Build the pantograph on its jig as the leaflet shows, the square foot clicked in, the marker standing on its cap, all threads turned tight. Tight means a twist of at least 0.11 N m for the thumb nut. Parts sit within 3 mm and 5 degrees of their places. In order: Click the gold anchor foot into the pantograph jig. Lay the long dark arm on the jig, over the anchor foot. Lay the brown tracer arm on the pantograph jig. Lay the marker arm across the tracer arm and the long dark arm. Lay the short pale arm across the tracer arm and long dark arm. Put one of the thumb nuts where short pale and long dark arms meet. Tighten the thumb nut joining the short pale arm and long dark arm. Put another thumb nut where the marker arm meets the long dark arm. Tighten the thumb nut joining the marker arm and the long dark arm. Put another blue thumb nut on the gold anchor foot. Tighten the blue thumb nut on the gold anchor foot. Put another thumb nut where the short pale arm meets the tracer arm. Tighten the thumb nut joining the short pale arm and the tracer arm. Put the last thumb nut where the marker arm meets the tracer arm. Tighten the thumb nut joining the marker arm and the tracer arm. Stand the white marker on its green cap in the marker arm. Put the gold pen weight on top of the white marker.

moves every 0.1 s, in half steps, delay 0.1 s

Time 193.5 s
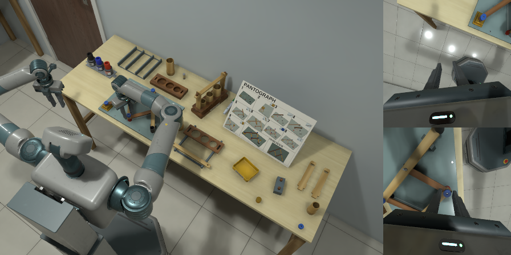C556 R410872516499600500439500421034e476800461 L326836507499600500599501490036e252789472

R501496496501346498500
R500498497501346498500
R500498497501348498500
R500498497500348500500
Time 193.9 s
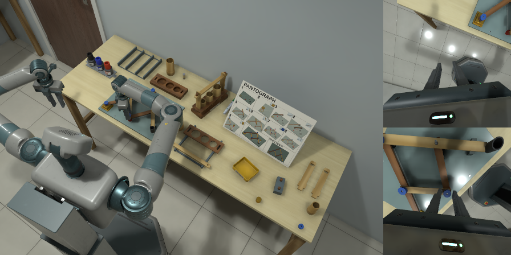C556 R410872516500600500518500402034e476799461 L326836507499600500599501490036e252789472

R501498498500348500500
R501498498500348500500
R501498498500348500500
R500498497502348501500
